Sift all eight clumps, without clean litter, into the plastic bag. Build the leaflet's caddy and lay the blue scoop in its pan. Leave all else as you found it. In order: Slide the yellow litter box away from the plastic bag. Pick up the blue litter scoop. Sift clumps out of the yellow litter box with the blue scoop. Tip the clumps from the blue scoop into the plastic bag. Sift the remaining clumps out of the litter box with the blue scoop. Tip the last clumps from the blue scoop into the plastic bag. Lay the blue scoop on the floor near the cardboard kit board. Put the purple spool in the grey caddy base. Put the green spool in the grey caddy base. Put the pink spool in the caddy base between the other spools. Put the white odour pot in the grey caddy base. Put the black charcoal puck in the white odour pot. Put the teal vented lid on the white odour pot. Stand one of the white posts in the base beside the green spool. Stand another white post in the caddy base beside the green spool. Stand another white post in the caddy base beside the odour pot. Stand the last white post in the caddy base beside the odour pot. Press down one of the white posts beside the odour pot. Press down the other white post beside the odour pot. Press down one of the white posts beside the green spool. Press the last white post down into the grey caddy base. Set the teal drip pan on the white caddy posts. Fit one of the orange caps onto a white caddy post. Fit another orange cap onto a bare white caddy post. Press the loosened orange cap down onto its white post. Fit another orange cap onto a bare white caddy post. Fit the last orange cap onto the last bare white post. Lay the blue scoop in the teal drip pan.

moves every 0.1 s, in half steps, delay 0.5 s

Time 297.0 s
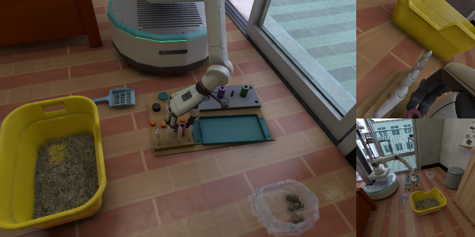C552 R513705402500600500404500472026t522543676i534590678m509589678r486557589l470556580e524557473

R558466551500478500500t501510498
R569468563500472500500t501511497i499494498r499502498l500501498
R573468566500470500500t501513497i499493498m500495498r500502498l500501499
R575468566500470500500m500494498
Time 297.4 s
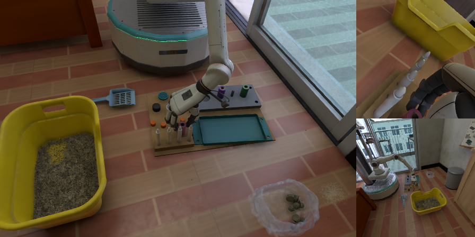C552 R514703403500600500404500472026t522543676i534590678m509589677r486558584l470558575e524556473

R575468566502470500500r500502499
R575468566502470500500
R573468564502472500500
R573468566502472498500
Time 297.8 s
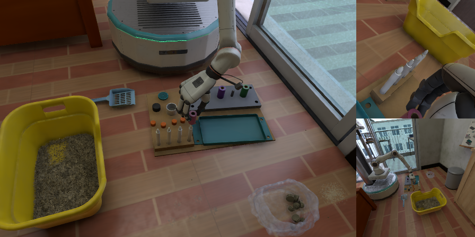C552 R527696414500600500410500455026t522543676i534590678m509589677r486559580l469559573e531543479

R575468566502470498500
R575468566502470498500
R575468564502470498500
R575466564502470498500
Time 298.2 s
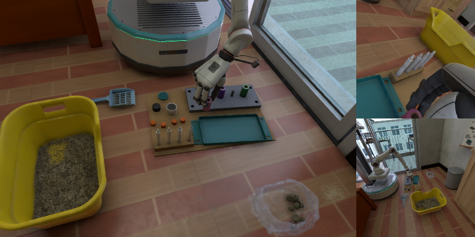C552 R543689428499600499423499436025t522543676i534590678m509589677r486561579l469559572e540533488

R573472564502472500500
R563500555502476500500
R552528545502480498500
R529540523502488498500
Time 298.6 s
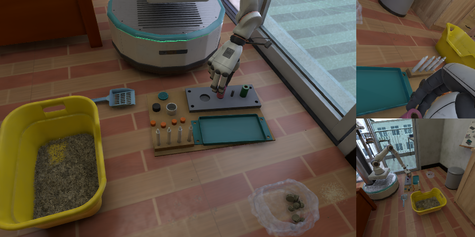C552 R560682443499600500439499421025t522543676i534590678m509589677r486561580l469559572e547524500

R512536507
R500522500
hold
hold
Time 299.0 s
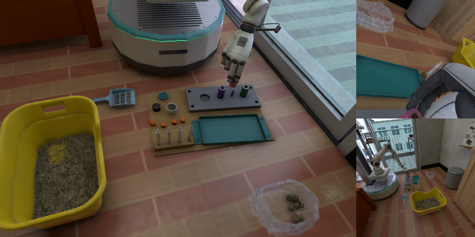C552 R575680456499600500456499410025t522543676i534590678m509589677r486561580l469559572e553520511

hold
R498514496
R498532494
R498546498
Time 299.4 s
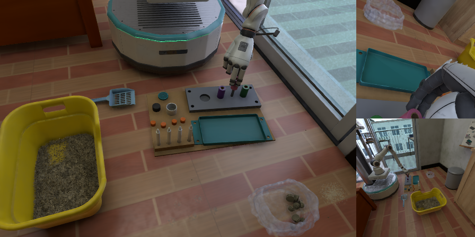C552 R577687458499600500459500409025t522543676i534590678m509589677r486561580l469559572e558525511

R500548500
R500544500498500498500
R500534500
R500518500
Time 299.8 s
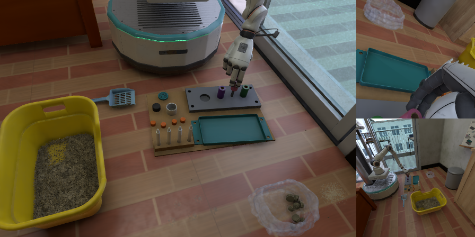C552 R577690457499600501459500409025t522543676i534590678m509589677r486561580l469559572e558528510

Rt502511497i499494498m499496499
Rt502513497i499494498
Rt502514496i499493498m500495499
Rt502510498i499495499m500496499
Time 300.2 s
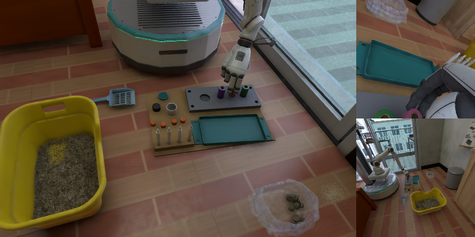C552 R577699457500600501459500409025t522543676i534590678m509589677r486561580l469559572e561535508

R500500500t501503500i500498500m500499500
Rt500499500i500501500m500501500
R500500500t500499500i500501500m500502500
R500496500t500498500i500502500m500502500
R500478500t500498500i500503500m500503500
R496458500t500494500i500506500m500506500r500499502l500499502
R472446493500502500500t500495500i500506500m500507500r500500505l500500504
R447448483500506500500r500497508l500498505
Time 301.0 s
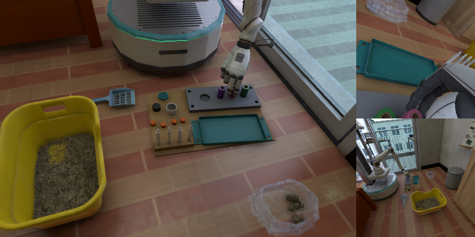C552 R577700457500600500459500409028t521541677i534590678m509589678r486561580l469559572e562537507

R419472476500510500500r500499504l501497508
R401496471500514500500r500496506
R393510469500514500500r500498507l501500504
R393510467500514502500l501500503
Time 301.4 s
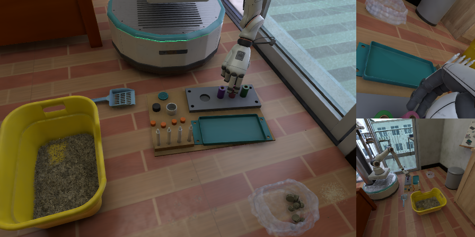C552 R577696457500600500459500409034t521538676i534593678m509593677r486561580l469559573e560533508

R393510469500514502500r500500503
R393510469498514502500r500500501
R395510469498514500500l500499501
R393510467498514502500
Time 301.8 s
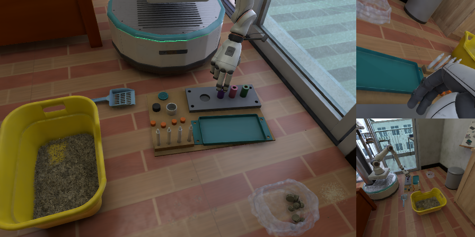C552 R561690452500600500453500412042t521535676i534598678m509598678r486558587l469556581e552526503

R393508467498514502500
R393510469498514502500
R401512471498514502500l501500500
R409516472498512502500
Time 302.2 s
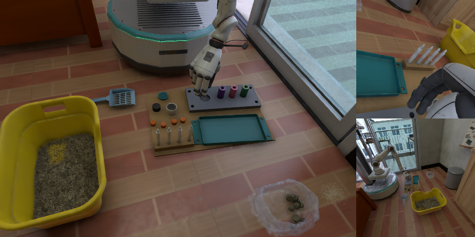C552 R535693444500600501443501418042t521535676i534598678m509598678r486557593l470556584e536527489

R443524481498508502500
R474530491
R494522498
hold
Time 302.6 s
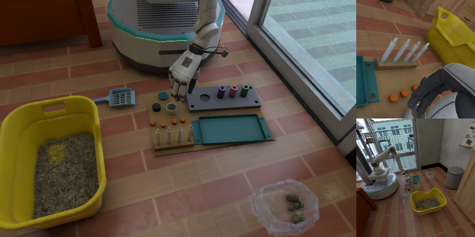C552 R515695438501600501436501423042t521535676i534598678m509598678r486557593l469555585e525528483

hold
R500498500500500500500
hold
R500502500t500497500i500503500m500503500
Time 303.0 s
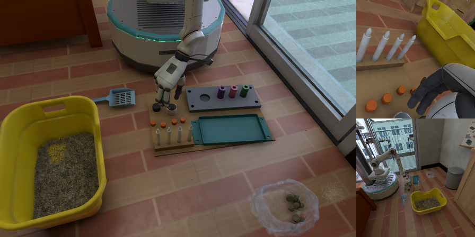C552 R501701434500600501432501427042t521535676i534598678m509598678r486557594l470555584e516535476

R500518500t500491500i500509500m500509500
R500536500t500491500i500509500m500509500
R500544502
R500538500
R500522500
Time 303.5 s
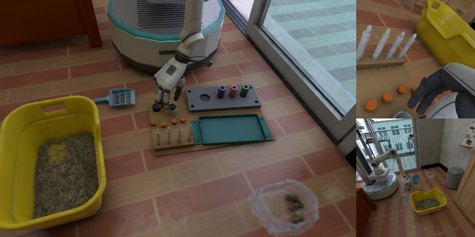C552 R501701434500600500432500427042t521535676i534598678m509598678r486557594l470555584e516535476

hold
hold
Rt500504500i500497500m500498500
Rt500507500i500491500m500492500
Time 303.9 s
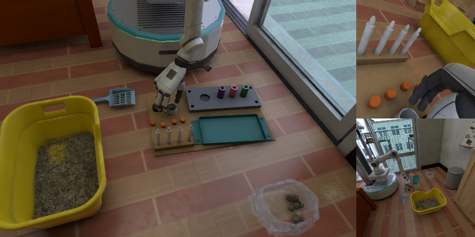C552 R501709434500600501432500427060t521526676i534607678m509607678r486557594l470555584e517543474

Ri500490500m500489500
Rt500504500i500495500m500496500
Rt500503500i500497500m500496500
Rt501504499i499498499m500500499
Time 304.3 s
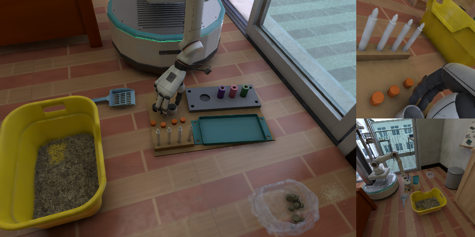C552 R501711434500600500432500427060t521526676i534607678m509607678r486557594l470555584e517544473

Rt501509498i499495499m500496499r500501496l500501497
Rt501514497i499492498m500495498r500500496l501500496
Rr500500496l501501496
Rt501513498i499491499m500494499r500500496l501501496
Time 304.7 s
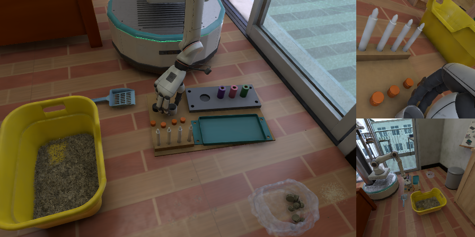C552 R501711434500600500432500427046t521532677i534599678m509599678r486557594l470555584e517544473

Rr500500496
Rr500501496l500501497
R500496500i499491498r500501496l500501497
R502478502
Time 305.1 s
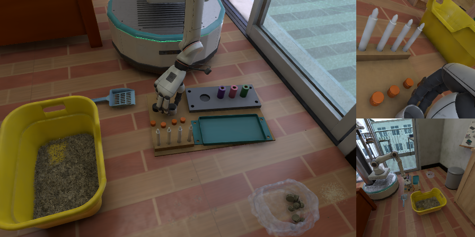C552 R501711434500600500432500427042t521534676i534598678m509597677r486557590l470556581e517544473

R508460504r499501496l500501497
R535452516
R567456529t502514497r499501497l500501497
R586470540
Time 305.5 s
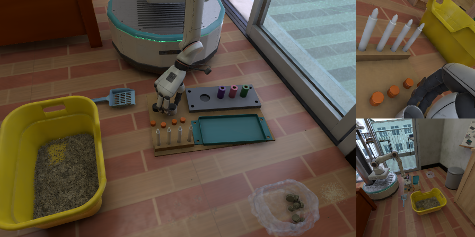C552 R501711434500600500432500427042t521534676i534598678m509596677r486557585l470557577e517544473

R596482547r500502499
R600488547
R602488547
R598490545r499502499
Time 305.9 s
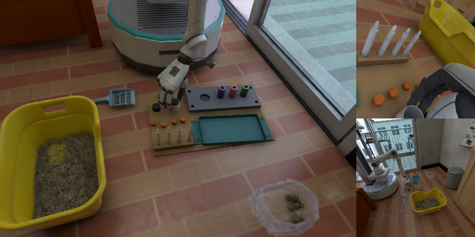C552 R506703436500600500431500427042t521534676i534597678m509596677r486558581l469559574e519537476

R588496540
R557512527
R527526513
R508522504
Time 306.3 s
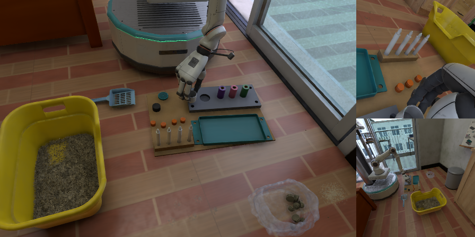C552 R527699445499600499431499427042t521534676i534597678m509596677r486560580l469559572e536533486

hold
hold
R500498500
R500502500
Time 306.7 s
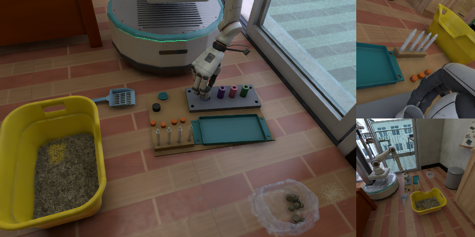C552 R543701453499600500431499427042t521534676i534597678m509596677r485561580l469559572e550535495

R496512500
R494522500
R496524500
R498522500
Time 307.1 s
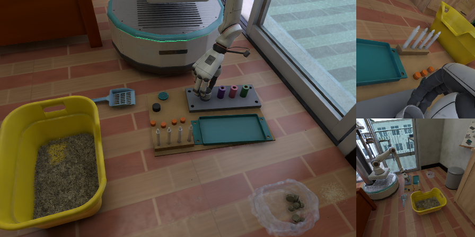C552 R543702453500600500432500427042t521534676i534597678m509596677r485561579l469559572e550536495

R500520500
R500516500
R500508500
hold
